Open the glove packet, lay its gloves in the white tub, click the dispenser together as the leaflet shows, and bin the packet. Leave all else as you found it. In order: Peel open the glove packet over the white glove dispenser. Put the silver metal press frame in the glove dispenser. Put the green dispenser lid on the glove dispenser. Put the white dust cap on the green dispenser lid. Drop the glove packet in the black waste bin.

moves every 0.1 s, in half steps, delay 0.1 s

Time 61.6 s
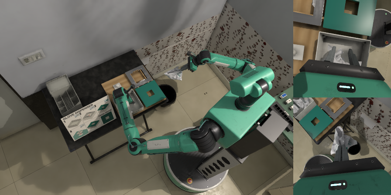C563 R580872496443582504507500600002e700856495 L489896443537590522551500414042e500850342

L487426484498500506500
L489424484496500508500
L490440488496500506500
L494462490496500504500
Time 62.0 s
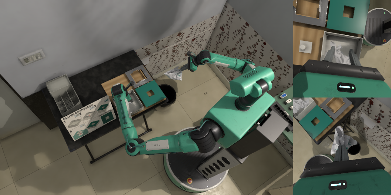C563 R580872496443582504507500600002e700856495 L486881440533592521551501414048e497844340

L498482496
L502494498500500500503
hold
hold
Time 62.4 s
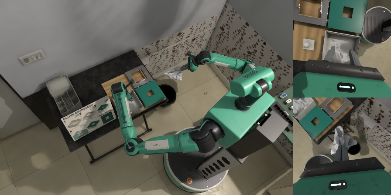C563 R580872496443582504507500600002e699856495 L485876439532593519551500414051e495842340

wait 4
L500498498
L498498498
hold
hold
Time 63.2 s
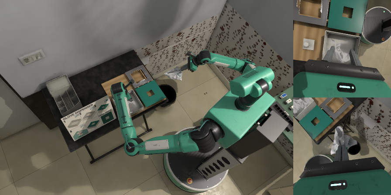C563 R580872496443582504507500600002e699856495 L484876438532593519551500414051e495842340

L502498498
L502500500
L506502512
L509504528500500502500
L514510555498500504500
L519516577
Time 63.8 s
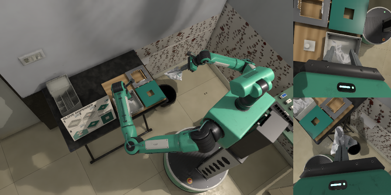C563 R580872496443582504507500600002e700856495 L485877442532593519551501414051e496843343

L525518589498500504500
L525518593498500506500
L525518595498500506500e523488597
L525518595498498506500e527482599
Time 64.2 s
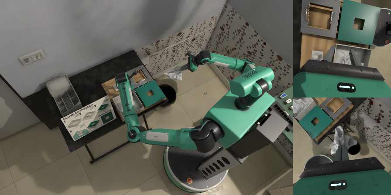C563 R580872496443582504507500600002e699856495 L490881461529594517551500414051e499843362

L523518595498498506500
L523520593
L523518589500500504500
L521516581500500506500
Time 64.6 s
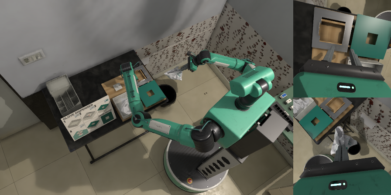C563 R580872496443582504507500600002e700856495 L495886482526595515552499414051e506839384

L516510559
L509506534500500504500
R500498496 L502502514
hold
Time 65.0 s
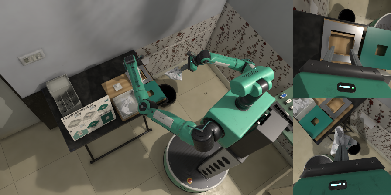C563 R580872497443582504507500600002e700856495 L498889496524596514551500414051e515834399

hold
hold
hold
hold
L500496496
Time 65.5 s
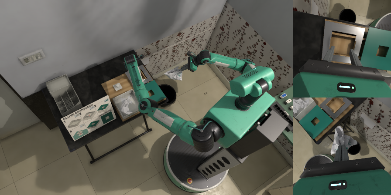C563 R580872497443582504507500600002e700856495 L498889497523596514551500414051e515833400

hold
L500498496
L500498496
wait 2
L504506498
L508518498500500500507
L510530500
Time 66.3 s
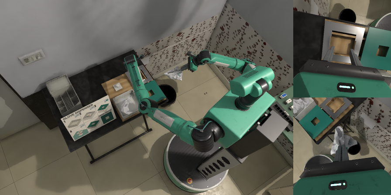C563 R580872496443582504507500600002e700856495 L498890497523596514551500414051e515834400

L512538502500500500504
L512536502
L508528500
L506516500
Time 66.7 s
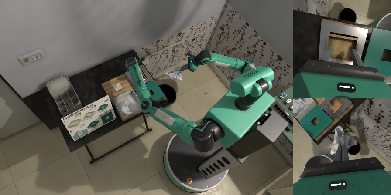C563 R580872497443582504507500600002e700856495 L500898498523596514551500414062e519836402

L504508498
hold
L500500496500500500528
L500500496
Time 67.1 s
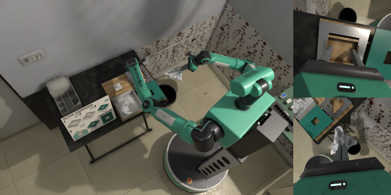C563 R580872496443582504507500600002e700856495 L501900498523596514551500414062e520836403

hold
L500502496
hold
hold
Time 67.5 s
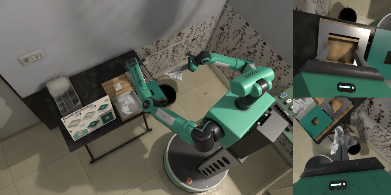C563 R580872496443582504507500600002e700856495 L501901498523596514551500414081e520836403

L500500498
L500494498
L500484496
L500462494
L498444488e477488483
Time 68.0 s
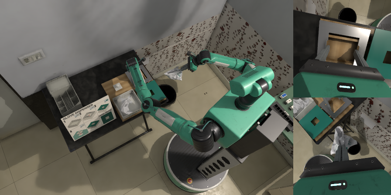C563 R580872497443582504507500600002e700856495 L501899498523596514551500414081e520836402

L493436470e463494465
L484438447502500498500e454504444
L475456423e451516422
L469478405504500498500e451526406
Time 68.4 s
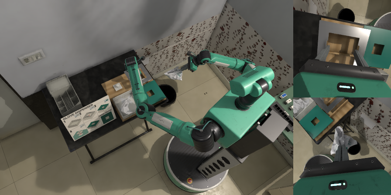C563 R580872497443582504507500600002e700856495 L498886490523596515551501414081e511836393

L467492399504500498500e457528398
L468496397504500498500e465524399
L470498397506500496500e472520397
L468498397506500496500e476514397
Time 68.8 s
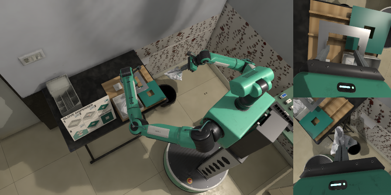C563 R580872496443582504507500600002e700856495 L492885468524595518552504414081e502842370

L470502397504500498500
L469504403504500498500
L473506415
L478510429502500498500
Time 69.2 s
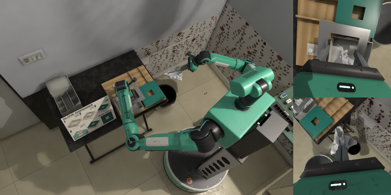C563 R580872496443582504507500600002e700856495 L485886447525594522552506415081e497845347

L488510454
L493506474
L498502488
L500498496
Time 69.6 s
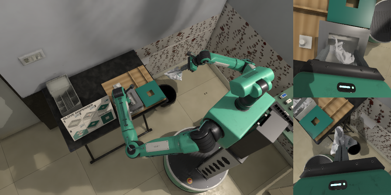C563 R580872496443582504507500600002e700856495 L482889438526594523552506415081e497845337

hold
hold
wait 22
L502500498
L502504498498502500500
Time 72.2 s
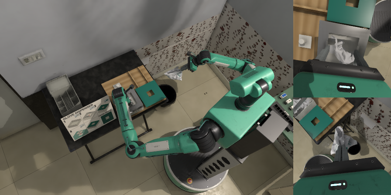C563 R580872496443582504507500600002e700856495 L482889438526594523552506415081e497845336

L502508498
L500508500
L500508498
L502506498
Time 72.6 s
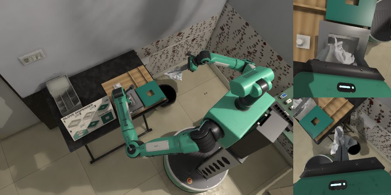C563 R580872496443582504507500600002e700856495 L482891438526594521551505414081e498846337

L502506498
L502504496
L500500492
L498496490
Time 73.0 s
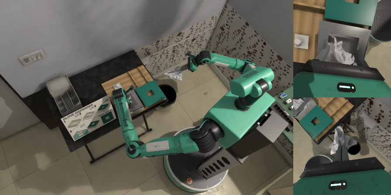C563 R580872496443582504507500600002e700856495 L482893437526594521551505414081e498847337

L498496490
L500502494496500502500
L502506498492500504500
L502508500490500504500
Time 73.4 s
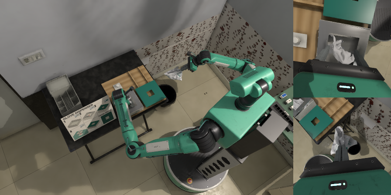C563 R580872496443582504507500600002e700856495 L482894436525595519551504414081e498846336

L502506500490500502500
L502506500494500502500
L502508500
L502508498
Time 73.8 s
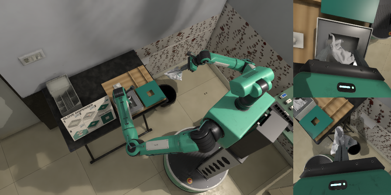C563 R580872496443582504507500600002e700856495 L482896436524596514551500414081e498846339

L502508498500500500500
L502508500
L502508500
L500506498
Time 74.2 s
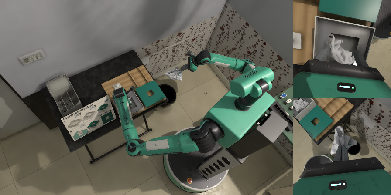C563 R580872496443582504507500600002e700856495 L482899436524596513551500414081e498847340

L500504498
L502504500
L502504500
L502506498
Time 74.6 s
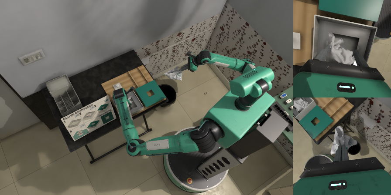C563 R580872496443582504507500600002e700856495 L482900436523596514551500414081e499848340

L502508498
L502510498
L500500500500500500500
L502500498
hold
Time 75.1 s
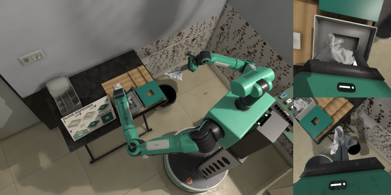C563 R580872496443582504507500600002e700856495 L481900437523596514551500414081e499848340

hold
L502500498
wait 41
L502500498498500500500
L502498498498500500490
L502496498498500500490
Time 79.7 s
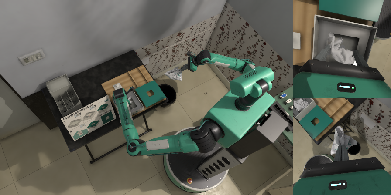C563 R580872496443582504507500600002e700856495 L482900436524596514551500414081e499848340

L500490498500500500490
L496472496500500500491
L494454494500500500489
L500446498
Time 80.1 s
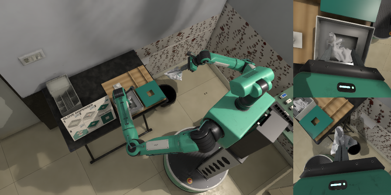C563 R580872496443582504507500600002e700856495 L481896436524596514551499414059e498847340

L514446504500500500490
L537462519
L561484534500500498489
L579500541
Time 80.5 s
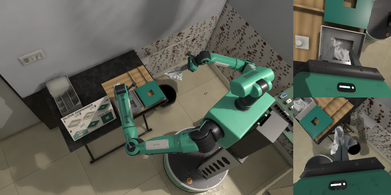C563 R580872496443582504507500600002e700856495 L486887439524596514551500414039e497845341

L586506545500500500489
L588508545e519520541
L586510545502500498491e519518543
L583508543
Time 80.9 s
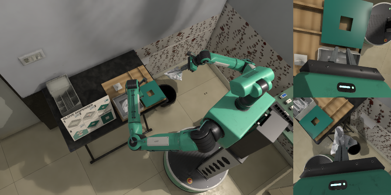C563 R580872496443582504507500600002e700856495 L505889449524596514551499414018e501849348

L579508541500500498496
L561506532
L539504519
L520500507
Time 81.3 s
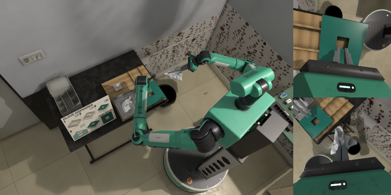C563 R580872497443582504507500600002e699856495 L520891458525596514551499414014e505853357

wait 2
L500498498
hold
L502504500
L506514500
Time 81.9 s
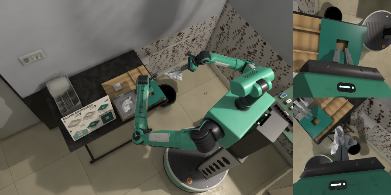C563 R580872496443582504507500600002e700856495 L521891458525596514551499414014e506854358

L510528502
L514538504
L514538504
L512532502
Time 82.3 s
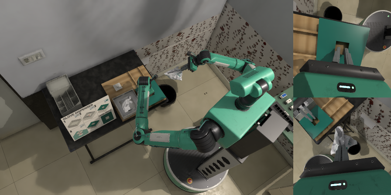C563 R580872496443582504507500600002e700856495 L523897459525596514551499414014e508856359

L508520502
L504510500
L502506500
L500502498502500500526
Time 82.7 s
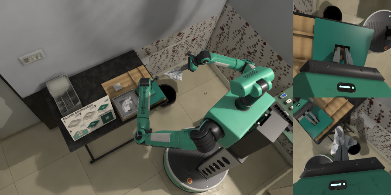C563 R580872496443582504507500600002e700856495 L525902460525596514551499414014e510859359

L500500498
L500500498
L500502498
hold
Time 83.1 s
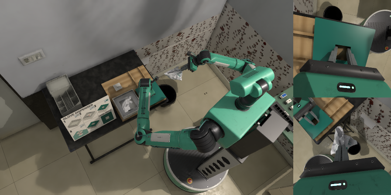C563 R580872496443582504507500600002e700856495 L525903460525596515551500414031e510859359

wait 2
L500498498
L500492498
L500474498
L496454496
L482444489
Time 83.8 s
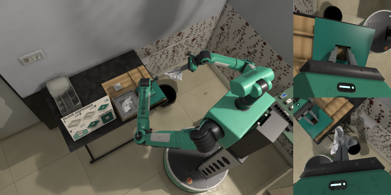C563 R580872496443582504507500600002e699857495 L525901460525596515551499414031e510858359

L467442481e472470491
L447454470
L425472459502500500500
L416488453
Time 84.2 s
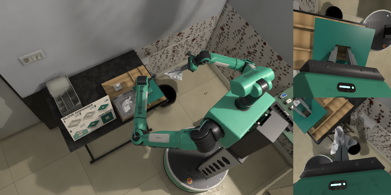C563 R580872496443582504507500600002e700856495 L518889456525596515551500414031e504853356

L414498453504500498500
L414502453
L418504455504500500500
L427506461
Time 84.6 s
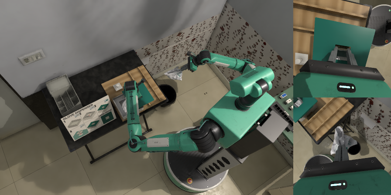C563 R580872496443582504507500600002e700856495 L498888446526595517551501414031e500849345

L439510466
L457512474500500500500
L474508485
L488502492
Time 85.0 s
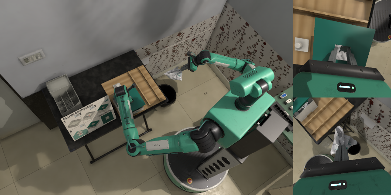C563 R580872496443582504507500600002e700856495 L485891439526595518551502414031e498847340

hold
hold
L502498500
hold
hold
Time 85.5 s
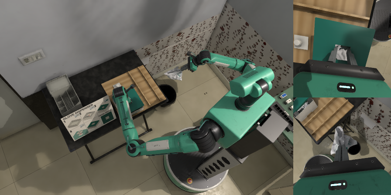C563 R580872496443582504507500600002e700856495 L483891438526595518551502414031e498847339

L502498500
hold
L502498500
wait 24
L502504498502498500500
L502508498502498502500
L500508498
